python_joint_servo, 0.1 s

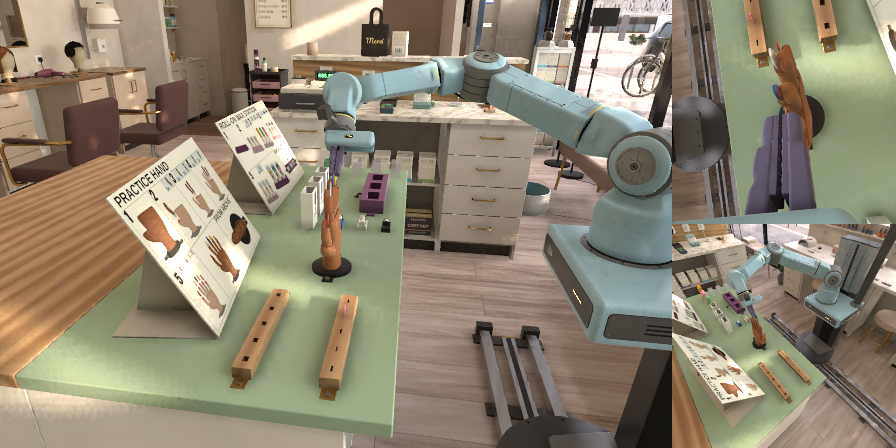R joints 51 73 77 77 -52 81 79, 647 -53 229, 0 68 -74, 100 0 0, 1. Torso joints 560. Base. Camera 496 876 514, 14 -91 -40, -99 -16 0
arm.servo_j([0.883, 1.271, 1.352, 1.349, -0.901, 1.415, 1.386])
arm.gripper.move(0.001)
torso.move(0.560)
base.move(0.000, 0.000, 0.000)

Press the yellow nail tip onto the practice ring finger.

arm.servo_j([0.883, 1.267, 1.351, 1.349, -0.900, 1.417, 1.386])
arm.gripper.move(0.000)
